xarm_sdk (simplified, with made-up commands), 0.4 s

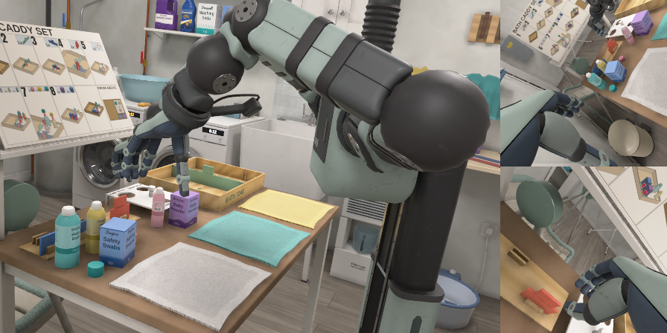R 582 -198 132, 0 0 -100, 85 -52 0, 22, tips 13 22 104, 18 56 105, 3 56 105, -10 57 102. L 409 277 284, 0 0 -100, -77 64 0, 81, tips 13 10 103, 18 -89 104, 3 -89 105, -11 -90 102. Base. Camera 309 889 480, -4 -97 -25, -99 1 12
right.set_servo_cartesian([581.7, -198.4, 132.0, 179.7, 0.0, 58.4])
right.set_gripper_position(230)
right.move_thumb(12.7, 21.9, 104.4)
right.move_index(17.6, 56.2, 105.4)
right.move_middle(3.3, 56.4, 105.2)
right.move_ring(-10.0, 56.9, 102.1)
left.set_servo_cartesian([408.6, 277.0, 284.4, 179.9, 0.0, -130.1])
left.set_gripper_position(850)
left.move_thumb(12.6, 10.3, 103.3)
left.move_index(17.7, -89.0, 104.3)
left.move_middle(3.4, -89.5, 105.3)
left.move_ring(-10.6, -90.1, 102.1)
base.move(0.0, 0.0, 0.0)

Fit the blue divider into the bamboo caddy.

right.set_servo_cartesian([616.0, -123.3, 130.2, 179.7, -0.1, 64.4])
right.set_gripper_position(235)
right.move_thumb(12.6, 21.1, 104.1)
left.set_servo_cartesian([408.6, 276.7, 284.5, 179.9, 0.0, -130.1])
base.move(0.0, -0.1, 0.0)
